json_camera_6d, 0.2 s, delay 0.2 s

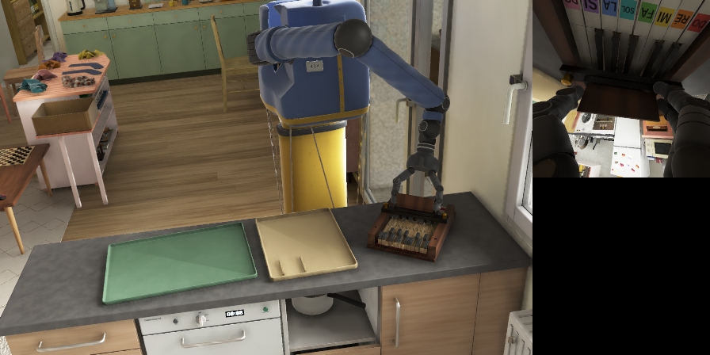R 523 85 1989, -21 98 -6, 91 17 -37, 120, tips 0 -74 176, 15 63 179, -15 73 177. Base. Camera 1131, -8 -89 -45
{"arm": {"position": [0.523, 0.085, 1.989], "rotation": [0.353, 0.134, 0.926, 0.913, 0.169, -0.372], "gripper": 0.120, "thumb": [0.000, -0.074, 0.176], "index": [0.015, 0.063, 0.179], "middle": [-0.015, 0.073, 0.177]}, "base": [0.000, 0.000, 0.000]}

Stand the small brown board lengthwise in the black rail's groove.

{"arm": {"position": [0.523, 0.085, 1.989], "rotation": [0.353, 0.133, 0.926, 0.913, 0.170, -0.372], "gripper": 0.135, "thumb": [0.000, -0.083, 0.176], "index": [0.015, 0.076, 0.179], "middle": [-0.015, 0.081, 0.177]}, "base": [0.000, 0.000, 0.000]}
